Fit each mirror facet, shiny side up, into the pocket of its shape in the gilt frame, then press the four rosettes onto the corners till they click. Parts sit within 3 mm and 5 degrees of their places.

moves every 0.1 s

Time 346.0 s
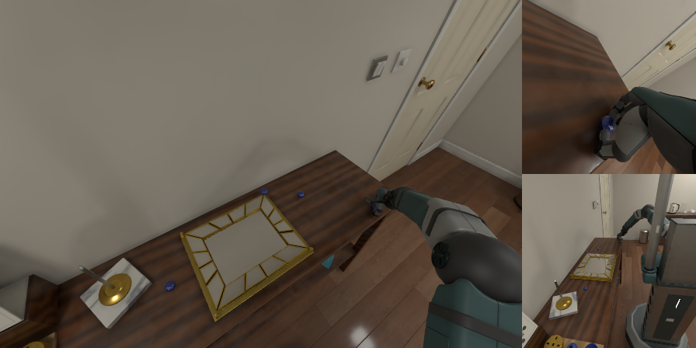C546 R617679372500600500540500592014t517526606i517565607m506544571e579579276 E557546

R500495500m500500497
R499490499m500500497
R495483497500499500500
R489479493m500500497
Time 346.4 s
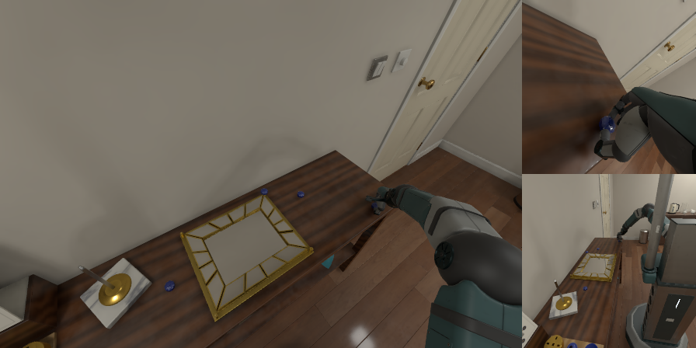C546 R616675371500600500540500592014t517526607i517566608m506544567e578576275 E557546

R478482486500498500500
R468488480500496500500
R461493475500495500500m500501497
R457495473500495500500
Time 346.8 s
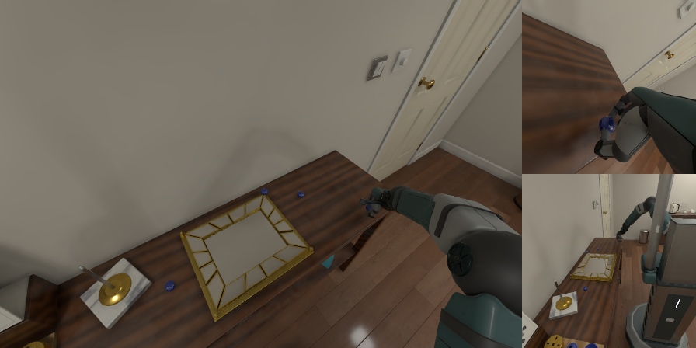C546 R603670364500600501535499594014t517526607i517566608m506544565e572565269 E557546

R456496472499494500500
R455496473499494500500
R455496473499494501500
R454496473499493501500
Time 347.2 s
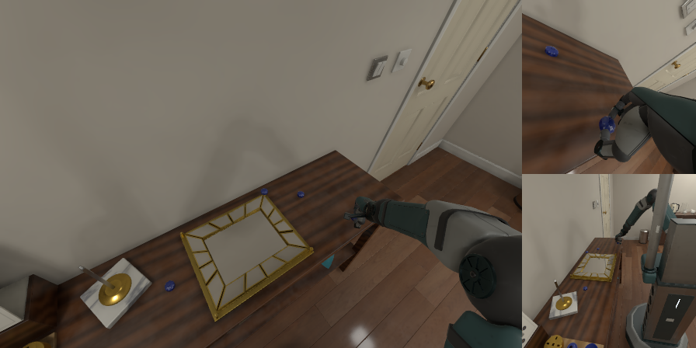C546 R585668351500600500527499596014t517526607i517566608m506545563e564554261 E557546

R454496472499493500500
R454496472500492500500
R454495473500492500500
R454496473499492501500
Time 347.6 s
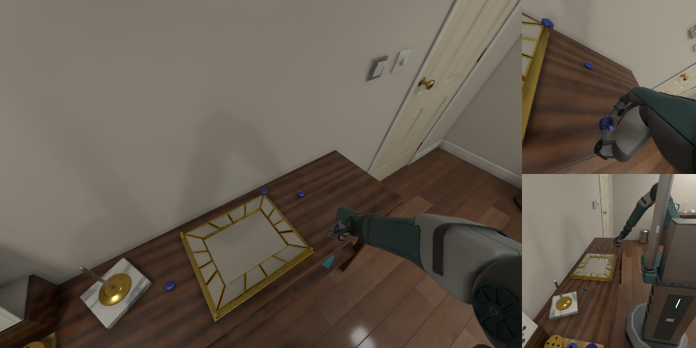C546 R566666339501600501515499599014t517526607i517566608m506545563e556547253 E557546

R454496473499491501500
R455497474499491500500
R461499478499492501500
R469502483500494501500
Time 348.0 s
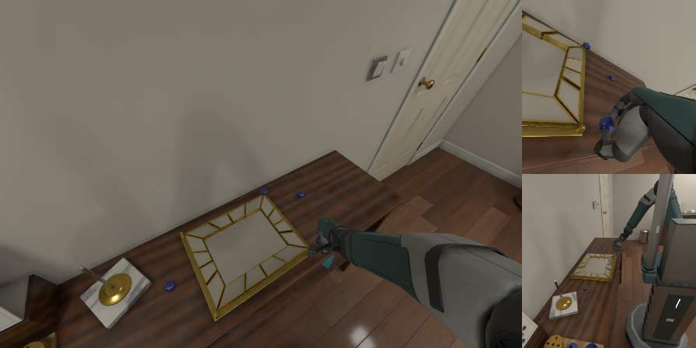C546 R548665328500600500503500600014t517526607i517566608m506545563e550542246 E557546

R481504490500496500500
R490505496
hold
hold
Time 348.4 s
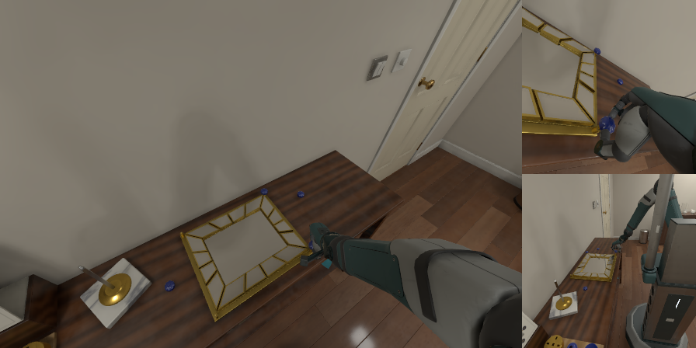C546 R543666326500600500499500600014t517526607i517566608m506545563e548542245 E557546

R499500499500500500500
hold
R500500500
hold
hold
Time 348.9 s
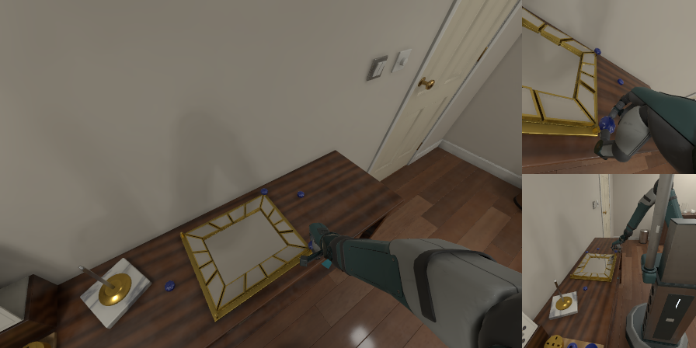C546 R543667326500600500499500600014t517526607i517566608m506545563e548542245 E557546

R500503500
R500506501
R500507501
R501507501
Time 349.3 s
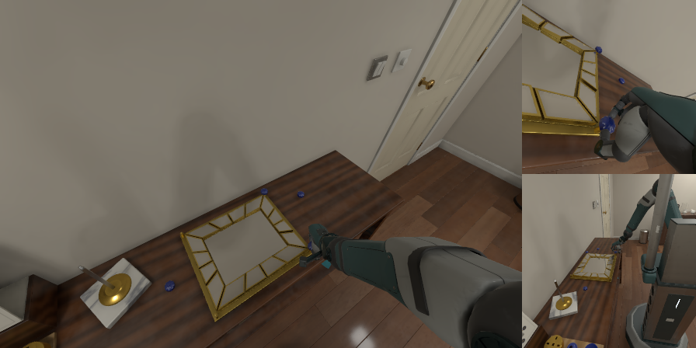C546 R543669326500600500499500600014t517526607i517566608m506545563e548543247 E557546

R501506500
R500504500
R500503500
R500504500
